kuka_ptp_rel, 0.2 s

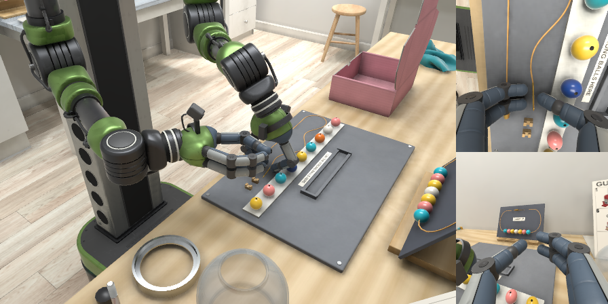R joints 17 -11 97 91 -77 -4, 559 -168 141, 94 34 0, 34 -94 0, 14, tips 0 -16 146, 12 15 147, -12 15 147. L joints -37 9 90 -25 -67 -138, 504 -39 4, 0 0 -100, 100 3 0, 13, tips 0 16 130, 12 -14 131, -12 -14 131. Torso joints 648. Base. Camera 824 -615 523, -49 65 -59, 80 60 0

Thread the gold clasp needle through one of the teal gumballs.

R: GRIP(14.3)
L: PTP_REL {A1 0.04, A2 -0.01, A3 -0.54, A4 -0.08, A5 0.52, A6 0.22}
L: GRIP(13.2)
